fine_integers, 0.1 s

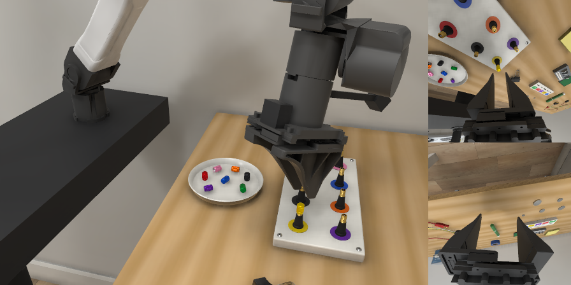R 338 -325 75, 40 14 -91, 9 98 19, 75. L 497 169 83, -9 -28 -96, 78 -62 11, 24. Camera 523 -261 392, -30 81 -50, 94 34 -1
33779,-32491,7500,1744,27247,2376,7500,49738,16927,8347,26318,12481,-2971,2427

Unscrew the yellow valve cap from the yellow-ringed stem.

33780,-32492,7498,1744,27248,2377,7500,49721,16770,7452,26643,12527,-3048,2469
